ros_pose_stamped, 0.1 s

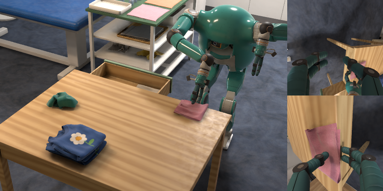R 737 51 791, 65 1 -76, -76 0 -65, 29, tips 0 -24 146, 12 22 147, -12 22 147. L 514 292 925, 42 0 -91, 91 -1 42, 35, tips 0 27 146, 12 -26 147, -12 -25 147. Base. Camera 2443 573 1978, -75 -36 -55, -45 89 2
right_pose: {position: {x: 0.7372, y: 0.0512, z: 0.7906}, orientation: {x: -0.666, y: 0.661, z: -0.241, w: 0.247}}
right_gripper: {position: 0.0291}
right_thumb: {thumb_x: 0.0000, thumb_y: -0.0237, thumb_z: 0.1457}
right_index: {index_x: 0.0115, index_y: 0.0225, index_z: 0.1468}
right_middle: {middle_x: -0.0115, middle_y: 0.0225, middle_z: 0.1467}
left_pose: {position: {x: 0.5135, y: 0.2924, z: 0.9252}, orientation: {x: 0.694, y: 0.687, z: 0.150, w: 0.152}}
left_gripper: {position: 0.0354}
left_thumb: {thumb_x: 0.0000, thumb_y: 0.0269, thumb_z: 0.1456}
left_index: {index_x: 0.0115, index_y: -0.0259, index_z: 0.1466}
left_middle: {middle_x: -0.0115, middle_y: -0.0254, middle_z: 0.1466}
base: {forward: 0.0000, left: 0.0000, turn_left: 0.000}

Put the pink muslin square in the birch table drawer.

right_pose: {position: {x: 0.7385, y: 0.0506, z: 0.7836}, orientation: {x: -0.665, y: 0.662, z: -0.241, w: 0.245}}
right_gripper: {position: 0.0292}
right_thumb: {thumb_x: 0.0000, thumb_y: -0.0233, thumb_z: 0.1450}
right_index: {index_x: 0.0115, index_y: 0.0228, index_z: 0.1462}
right_middle: {middle_x: -0.0115, middle_y: 0.0228, middle_z: 0.1462}
left_pose: {position: {x: 0.5136, y: 0.2925, z: 0.9252}, orientation: {x: 0.694, y: 0.687, z: 0.150, w: 0.152}}
left_gripper: {position: 0.0352}
left_thumb: {thumb_x: 0.0000, thumb_y: 0.0265, thumb_z: 0.1455}
left_index: {index_x: 0.0115, index_y: -0.0251, index_z: 0.1465}
left_middle: {middle_x: -0.0115, middle_y: -0.0251, middle_z: 0.1465}
